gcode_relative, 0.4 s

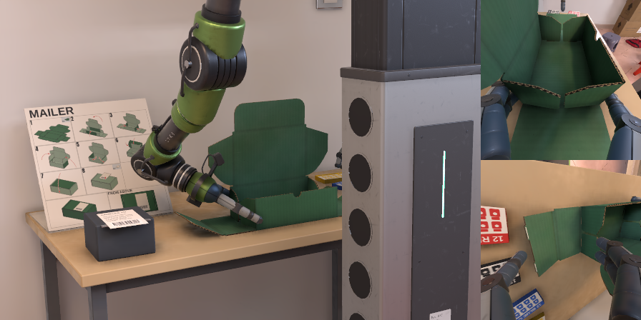R 370 -223 83, 1 47 -88, 0 88 47, 106, tips 0 -62 145, 12 61 147, -12 61 147. L 380 94 33, -2 -84 -54, -100 6 -5, 126, tips 0 76 143, 12 -76 145, -12 -70 144. Base. Camera -1144 843 492, 88 -43 -20, -44 -90 -3

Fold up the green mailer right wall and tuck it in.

T1 G91 G1 X2.2 Y7.7 Z-23.1 A4.3 B0.2 C0.5 S106.0
T2 G91 G1 X0.0 Y0.0 Z0.0 A0.0 B0.0 C0.0 S117.2
